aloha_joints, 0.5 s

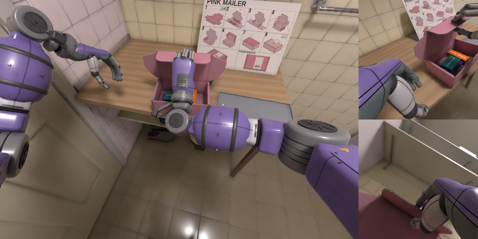R joints 87 13 -94 89 -56 -85 104, 621 55 1012, 98 1 -21, 21 1 98, 15, tips 15 32 124, 20 62 125, 2 62 125, -13 61 121. L joints 67 41 -8 86 68 -94 -2, 552 289 960, -20 -29 -94, -93 37 9, 40, tips 15 -19 124, 21 -74 125, 4 -75 125, -13 -74 121. Torso joints 414. Base. Head 7 53. Camera 166 9 1287, 60 7 -79, 12 -99 0
[1.175, 0.713, -0.131, 1.505, 1.194, -1.635, -0.038, 0.41, 0.015, -0.019, 0.124, 0.021, -0.074, 0.125, 0.004, -0.075, 0.125, -0.013, -0.074, 0.121, 1.523, 0.228, -1.646, 1.553, -0.986, -1.481, 1.819, 0.15, 0.015, 0.032, 0.124, 0.020, 0.062, 0.125, 0.002, 0.062, 0.125, -0.013, 0.061, 0.121, 0.414, 0.000, 0.000, 0.000, 0.122, 0.918]

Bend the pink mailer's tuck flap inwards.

[1.181, 0.713, -0.133, 1.503, 1.194, -1.637, -0.038, 0.41, 0.015, -0.020, 0.124, 0.021, -0.074, 0.125, 0.004, -0.075, 0.125, -0.013, -0.075, 0.121, 1.528, 0.257, -1.562, 1.676, -0.665, -1.436, 1.663, 0.51, 0.015, 0.020, 0.125, 0.021, 0.083, 0.124, 0.005, 0.083, 0.123, -0.012, 0.083, 0.120, 0.413, 0.000, 0.000, 0.000, 0.122, 0.918]
